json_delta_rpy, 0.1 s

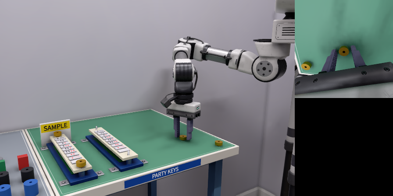R 499 276 839, -2 0 -100, 97 -23 -2, 38. Base. Camera 239 1177 1186, 39 -89 -22, -92 -40 -1

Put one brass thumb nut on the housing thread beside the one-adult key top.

{"arm": {"grip": 0.27}}
